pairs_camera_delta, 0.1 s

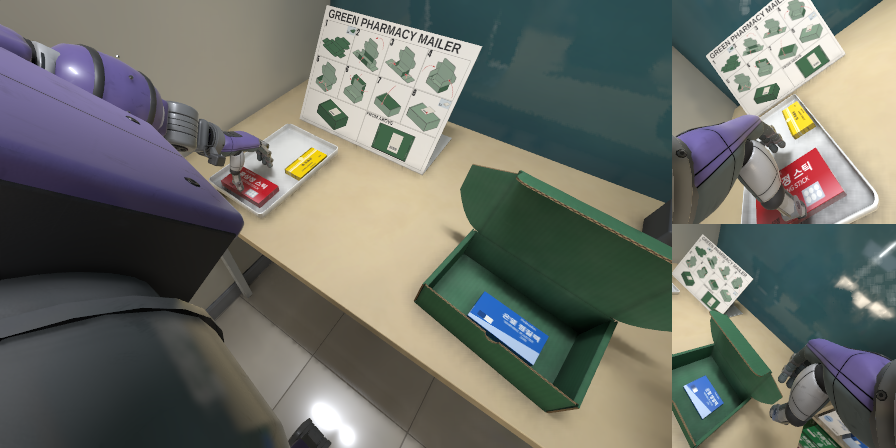R 401 65 210, 1 58 82, 40 -75 52, 34, tips 15 23 125, 21 71 126, 4 71 126, -12 72 122. L -196 -120 711, 3 57 82, -57 69 -45, 80, tips 15 1 124, 21 -94 125, 4 -95 125, -12 -95 121. Base. Head 46 53. Camera 545, 0 -60 -80

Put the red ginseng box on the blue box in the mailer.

R: position x=+0 y=+0 z=+0 grip=+1 thumb thumb_x=+0 thumb_y=+0 thumb_z=+0 | L: position x=+2 y=+5 z=+11 rotation rx=+0.6 ry=-0.1 rz=+0.0 index index_x=+0 index_y=+0 index_z=+0 middle middle_x=+0 middle_y=+0 middle_z=+0 ring ring_x=+0 ring_y=+0 ring_z=+0 | base forward=+0 left=+0 turn_left=+0.0
